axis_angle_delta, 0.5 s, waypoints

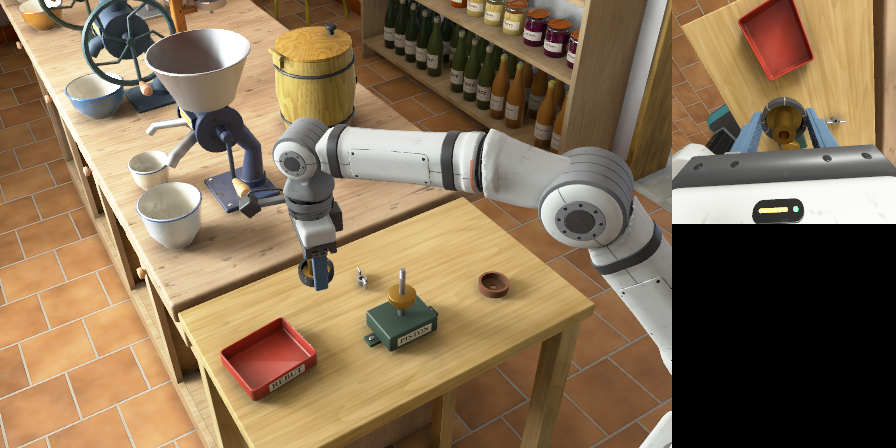R 646 236 188, -1 -1 -100, 88 -48 0, 54. Camera 14 772 946, 57 -53 -63, -70 -71 -4

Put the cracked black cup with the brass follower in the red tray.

position: 4.2 8.2 -7.8; rotation: 0.82 -0.50 -0.26 0.3; gripper: 4.5
